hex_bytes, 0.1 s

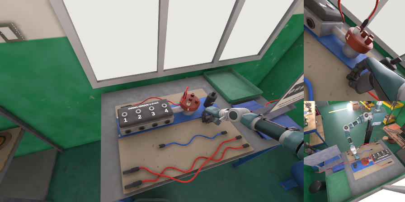R 339 645 424, -5 100 5, -40 -6 91, 9, tips 16 31 125, 23 55 125, 6 55 125, -10 43 56, -22 42 51. Base. Camera 681, 0 74 67, 100 0 0

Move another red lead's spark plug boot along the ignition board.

8518037FC81D805808FFF800800800800800800800800800800800800800800800800800800
